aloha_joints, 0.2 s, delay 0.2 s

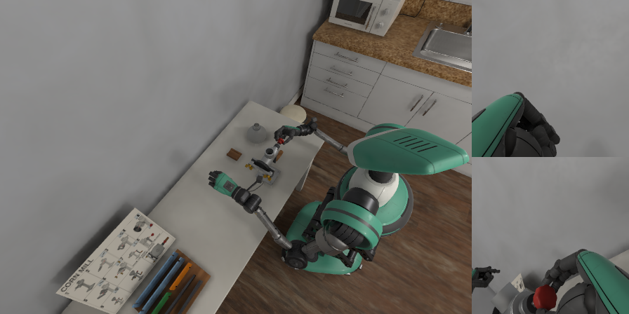R joints 4 12 4 103 107 -56 0, 474 -100 197, -5 100 6, 97 4 24, 25, tips 14 25 124, 24 66 126, 7 65 125, -10 43 56, -22 42 51. L joints 18 24 8 122 19 -41 19, 589 299 335, 85 -12 -52, -53 -15 -83, 0, tips 21 -44 80, 17 -48 124, 6 -44 75, -10 -40 66, -22 -39 59. Torso joints 300. Base. Camera 167 568 1257, 36 -36 -86, -80 -59 -9
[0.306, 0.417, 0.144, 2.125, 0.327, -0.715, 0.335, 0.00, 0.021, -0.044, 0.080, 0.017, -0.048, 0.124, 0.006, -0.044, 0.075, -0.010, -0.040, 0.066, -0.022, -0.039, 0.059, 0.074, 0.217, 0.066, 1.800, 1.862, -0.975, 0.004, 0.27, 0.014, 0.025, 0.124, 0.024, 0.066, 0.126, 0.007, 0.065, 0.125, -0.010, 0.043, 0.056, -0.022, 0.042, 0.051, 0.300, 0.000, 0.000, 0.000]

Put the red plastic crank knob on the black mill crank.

[0.306, 0.416, 0.144, 2.124, 0.327, -0.712, 0.335, 0.00, 0.021, -0.044, 0.080, 0.017, -0.047, 0.125, 0.006, -0.043, 0.075, -0.010, -0.040, 0.067, -0.022, -0.038, 0.060, 0.074, 0.205, 0.044, 1.808, 1.841, -0.953, 0.016, 0.11, 0.018, 0.047, 0.118, 0.022, 0.052, 0.122, 0.006, 0.057, 0.122, -0.010, 0.043, 0.056, -0.021, 0.041, 0.051, 0.300, 0.000, 0.000, 0.000]
